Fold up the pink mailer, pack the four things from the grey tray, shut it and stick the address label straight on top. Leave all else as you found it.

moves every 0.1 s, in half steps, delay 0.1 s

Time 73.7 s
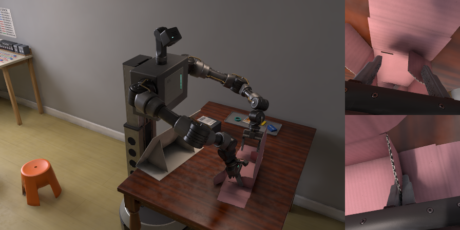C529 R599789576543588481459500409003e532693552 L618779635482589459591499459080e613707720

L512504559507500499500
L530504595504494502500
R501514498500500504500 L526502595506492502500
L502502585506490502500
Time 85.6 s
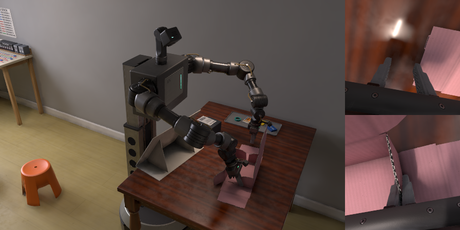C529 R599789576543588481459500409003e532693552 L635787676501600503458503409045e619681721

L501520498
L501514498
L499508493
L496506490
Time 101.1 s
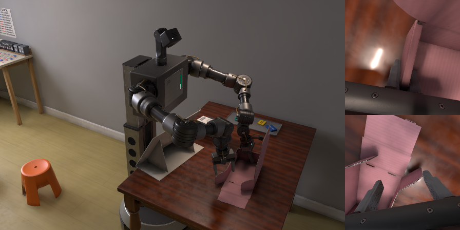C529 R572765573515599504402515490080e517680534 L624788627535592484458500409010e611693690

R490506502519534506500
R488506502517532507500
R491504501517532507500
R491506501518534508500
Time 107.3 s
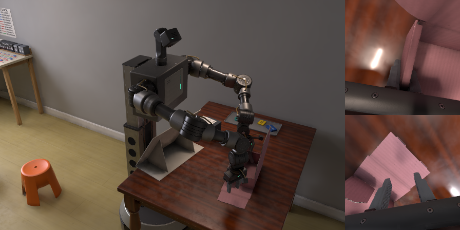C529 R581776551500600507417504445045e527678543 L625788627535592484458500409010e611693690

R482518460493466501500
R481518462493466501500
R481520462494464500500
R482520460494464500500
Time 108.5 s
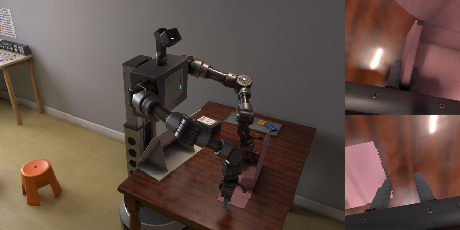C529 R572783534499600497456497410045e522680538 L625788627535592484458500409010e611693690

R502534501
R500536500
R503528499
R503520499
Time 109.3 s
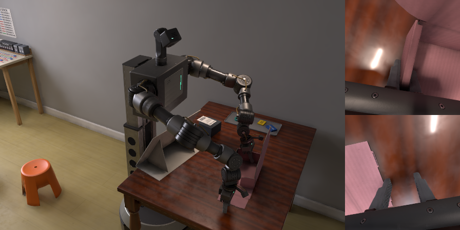C529 R572791535499600497456497410045e523685540 L625788627535592484458500409010e611693690

R510504513
hold
R509504510
R509494510
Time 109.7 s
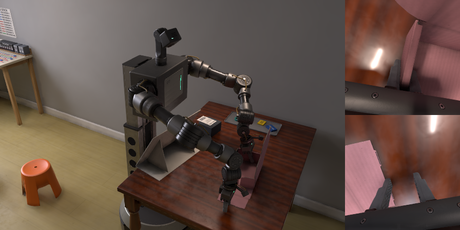C529 R572791536498600497455496411044e524685541 L625788627535592484458500409010e611693690

R509484510
R512470514 L505516498
R512460518503498499500
R515456526
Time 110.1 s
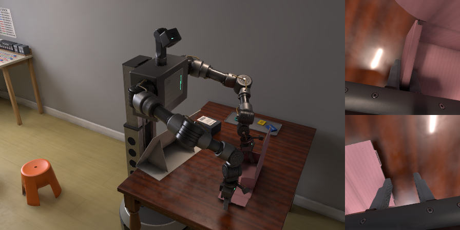C529 R573786536498600496455496411044e524683540 L625788627535592484458500409010e611693690

R517460531505498498500
R519474534516500494500
R517490531530500486500
R516504530535500484500
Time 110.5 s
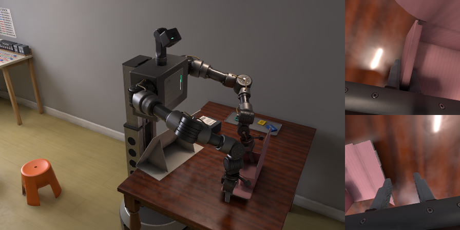C529 R575778541502600502456503410044e522677539 L625788627535592484458500409010e611693690

R516512530537498485500
R520518536537498485500
R520518534536500482500
R519518534536502482500
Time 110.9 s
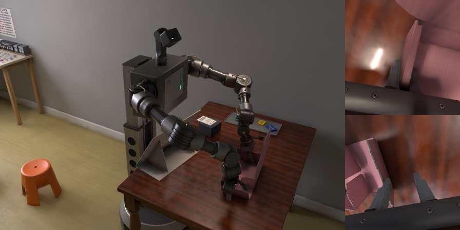C529 R578780548513595528459531414045e515682533 L625788627535592484458500409010e611693690

R518516536535500484500
R521514537533500483500
R521514539533500483500
R520512534535500484500
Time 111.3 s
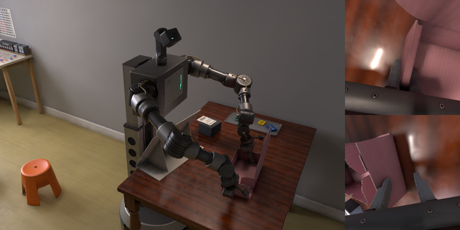C529 R582782555525582551464557426045e510691532 L625788627535592484458500409010e611693690

R517510531532500485500
R512506518519500491500
hold
hold
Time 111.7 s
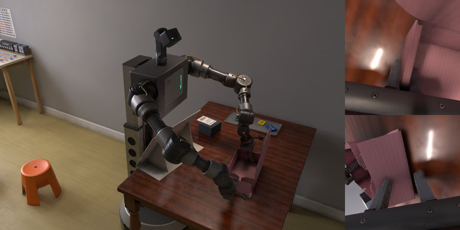C529 R584784560532569565470572438045e508700533 L625788627535592484458500409010e611692690

R512506522503500493500
R521506539505500487500
R517486533505500487500
R513462521505500489500
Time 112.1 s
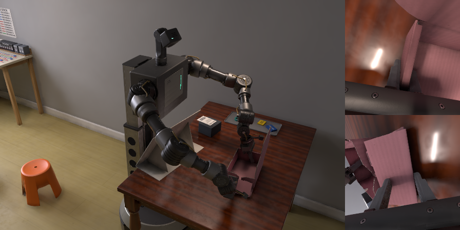C529 R586784565536566566474575439046e507702533 L625788627534593484458500409010e611692690

R514454523501500492500
R518458529496500494500
R521470537486500498500
R525480545475502503500
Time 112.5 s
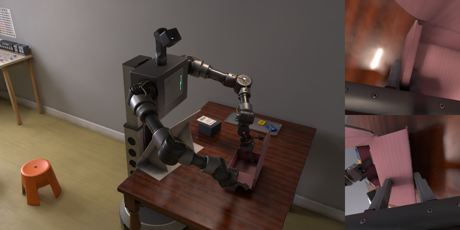C529 R589774570540565565478575438046e504700530 L625788627535592484458500409010e611693690

R528492546468504504500e535464510
R529504540465504507500
R522512526464506509500
R518514514462506508500
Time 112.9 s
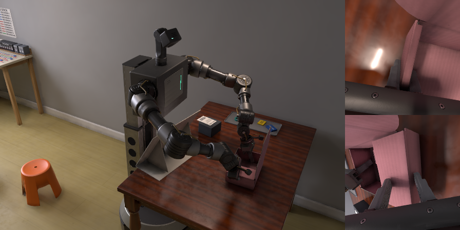C529 R594773579539580546474558423046e511693532 L625788627535592484458500409010e611693690

R514516504462508508500
R512518498462508508500
R510520498464508509500
R510520496464510509500
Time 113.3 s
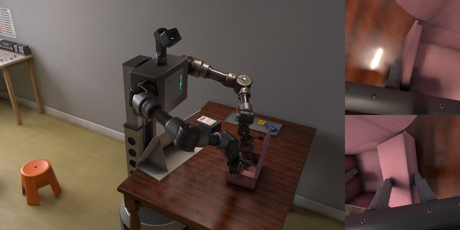C529 R596775580536591520466533412046e521688538 L625788627535592484458500409010e611693690

R509522495462512508500
R511524494463512506500
R513528484468510500497
R514530471474506496500
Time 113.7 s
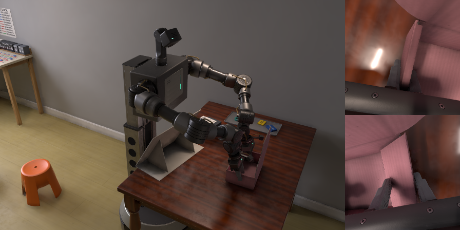C529 R598779580532594493458508410046e532686549 L625788627535592484458500409010e611693690

R511530468483504493500
R509526473492502492472
R505518483495502496500
R502512486496502498470
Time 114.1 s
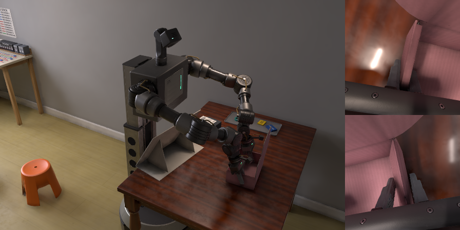C529 R600784576537592484457501410023e534689553 L625788627534593484458500409010e611693690

R501506487
R502504494
hold
hold
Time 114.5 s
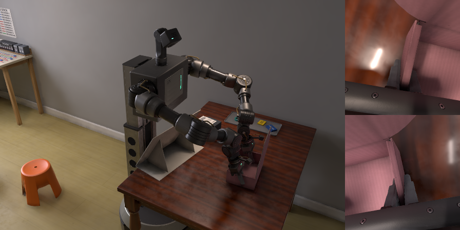C529 R600784575537591483457501410009e534689552 L625788626534592484458500409010e611693690

hold
hold
R503502497500502500500
hold
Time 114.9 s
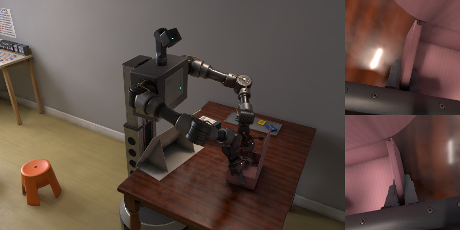C529 R600784575537591482457500410008e534689552 L625788626534592484458500409010e611693690

hold
hold
R503514497500502500509
R503524497
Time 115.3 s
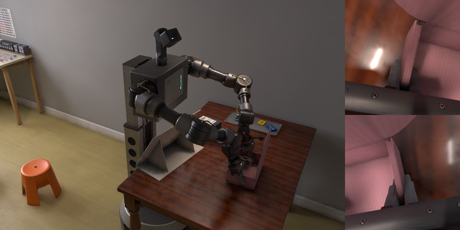C529 R600784575537591482457500410008e534689552 L625788626534592484458500409010e611693690

R503530497
R502532496500502500509
R502528496
R502530496
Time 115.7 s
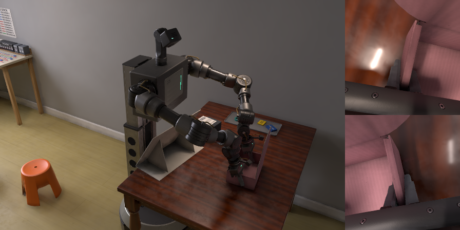C529 R600787575537591482456500410010e534691553 L625788626535592484458500409010e611693690

R502534496500500500500
R503534497
R504536495497498497509
R504536495
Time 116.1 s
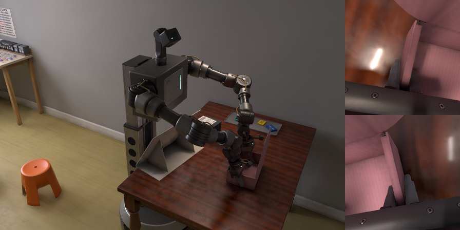C529 R600789575534593484455500410010e535692554 L625788627535592484458500409010e611693690

R506538496
R506540496
R509540495
R509542495
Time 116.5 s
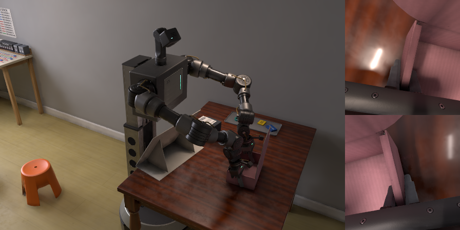C529 R599789575532593484456500410010e535693555 L625788627535592484458500409010e611693689

hold
R506506496500500500500 L506506496500500500500
hold
R508508497499500497500
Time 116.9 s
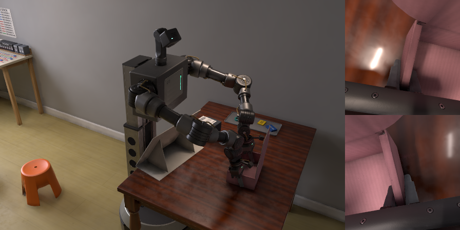C529 R600789575530594485456500410010e535692555 L625788626534593485459500409010e611693689

hold
hold
R500512500 L500500500501500498526
R500514500 L497490501
